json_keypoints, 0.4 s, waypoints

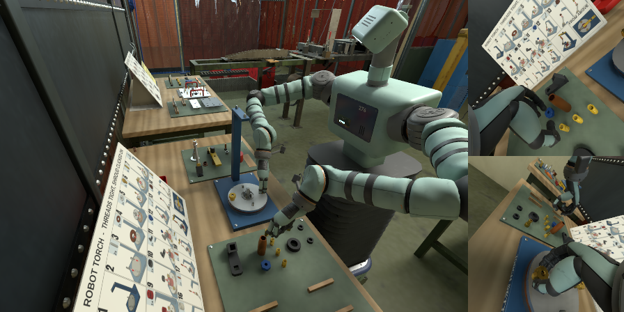R 460 3 59, -1 0 -100, 49 87 -1, 21, tips 13 22 104, 20 56 105, 6 56 105. L 514 227 85, 0 0 -100, -98 -19 0, 12, tips 14 -22 90, 14 -56 91, 5 -37 62. Base. Camera 781 569 624, -28 -79 -55, -95 32 1
{"right": {"points": [461.9, 3.1, 179.2, 450.4, -15.0, 59.4, 470.5, 20.9, 59.1], "thumb": [12.7, 22.1, 104.3], "index": [19.7, 55.8, 105.0], "middle": [5.5, 55.9, 105.2]}, "left": {"points": [513.6, 227.4, 205.4, 497.8, 224.1, 85.4, 529.3, 230.1, 85.4], "thumb": [14.2, -21.8, 90.5], "index": [14.4, -56.4, 91.4], "middle": [5.4, -36.7, 62.1]}, "base": [0.0, 0.0, 0.000]}

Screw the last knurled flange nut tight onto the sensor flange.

{"right": {"points": [461.2, 3.0, 179.4, 451.4, -4.1, 59.5, 469.7, 10.5, 59.4], "thumb": [14.1, 38.2, 99.3], "index": [19.0, 48.6, 103.3], "middle": [4.6, 47.6, 102.2]}, "left": {"points": [513.6, 227.4, 205.4, 497.6, 224.0, 85.4, 529.4, 230.1, 85.4], "thumb": [14.3, -21.8, 90.5], "middle": [5.4, -36.1, 62.0]}}
